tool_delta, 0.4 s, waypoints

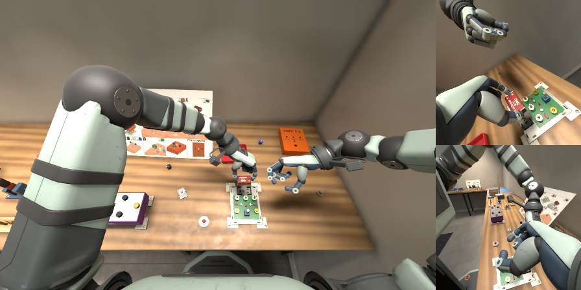R 159 412 180, -44 64 -63, -82 0 57, 12, tips 14 22 90, 14 57 92, 5 36 62, -8 34 55. L 86 505 255, 0 94 -35, -100 1 2, 25, tips 13 -14 104, 13 -65 105, 5 -38 53, -8 -36 47. Base. Head 0 52. Camera 645, 0 79 62, 100 0 0

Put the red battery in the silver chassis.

R505501503500499500501t500501500i501500500m500500499r500500500 L505504500500500500485t502476494i502523494m500500500r500500500 B510488500 E496499
